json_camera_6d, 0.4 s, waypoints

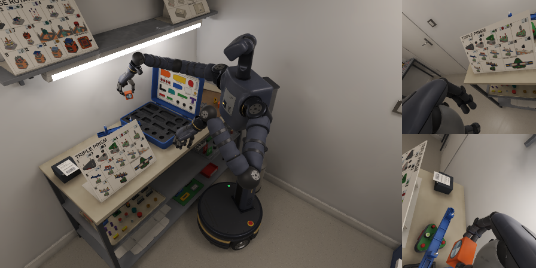R -444 -254 1545, 1 71 71, -93 27 -26, 39, tips 15 20 124, 24 73 126, 7 74 126, -10 43 56, -22 42 51. L -77 55 1191, -2 77 64, 100 1 2, 21, tips 15 -29 125, 24 -65 125, 7 -65 125, -10 -41 66, -21 -39 60. Base. Camera 1192, 2 -77 -64
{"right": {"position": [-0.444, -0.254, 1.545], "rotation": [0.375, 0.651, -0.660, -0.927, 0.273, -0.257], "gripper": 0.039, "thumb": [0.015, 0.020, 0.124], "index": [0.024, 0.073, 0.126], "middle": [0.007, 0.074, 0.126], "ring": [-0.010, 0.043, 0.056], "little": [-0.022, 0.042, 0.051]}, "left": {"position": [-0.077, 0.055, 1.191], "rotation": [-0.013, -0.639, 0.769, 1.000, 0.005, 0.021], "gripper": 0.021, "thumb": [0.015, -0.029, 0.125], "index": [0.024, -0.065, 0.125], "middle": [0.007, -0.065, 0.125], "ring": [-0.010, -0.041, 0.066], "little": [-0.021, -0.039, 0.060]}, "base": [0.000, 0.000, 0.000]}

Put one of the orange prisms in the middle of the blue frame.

{"right": {"position": [-0.525, -0.128, 1.601], "rotation": [0.468, 0.582, -0.665, -0.884, 0.289, -0.368], "gripper": 0.024, "thumb": [0.017, 0.041, 0.119], "index": [0.023, 0.063, 0.124], "middle": [0.006, 0.063, 0.123], "ring": [-0.011, 0.043, 0.056], "little": [-0.021, 0.041, 0.051]}, "left": {"position": [-0.077, 0.055, 1.191], "rotation": [-0.013, -0.639, 0.769, 1.000, 0.005, 0.021], "gripper": 0.022, "thumb": [0.015, -0.028, 0.125], "index": [0.024, -0.066, 0.126], "middle": [0.007, -0.065, 0.125], "ring": [-0.010, -0.041, 0.066], "little": [-0.022, -0.039, 0.059]}, "base": [0.000, 0.000, 0.000]}
